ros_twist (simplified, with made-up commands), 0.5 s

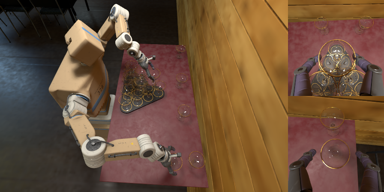R 589 -464 129, 53 0 -85, 1 -100 0, 108, tips 0 -62 146, 0 62 147. L 456 75 250, 53 0 -85, 0 -100 0, 83, tips 0 53 146, 0 -47 147. Base. Camera 426 -616 1009, -3 55 -84, 100 5 0

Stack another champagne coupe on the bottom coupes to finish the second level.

right_twist: {linear: {x: 0.001, y: -0.003, z: 0.000}, angular: {x: 0.00, y: 0.00, z: 0.00}}
right_gripper: {position: 0.108}
right_thumb: {thumb_x: 0.000, thumb_y: 0.000, thumb_z: 0.000}
right_index: {index_x: 0.000, index_y: 0.000, index_z: 0.000}
left_twist: {linear: {x: -0.003, y: -0.001, z: -0.002}, angular: {x: 0.00, y: 0.00, z: 0.00}}
left_gripper: {position: 0.068}
left_thumb: {thumb_x: 0.000, thumb_y: 0.000, thumb_z: 0.000}
left_index: {index_x: 0.000, index_y: 0.000, index_z: 0.000}
cmd_vel: {linear: {x: 0.000, y: 0.000}, angular: {z: 0.000}}
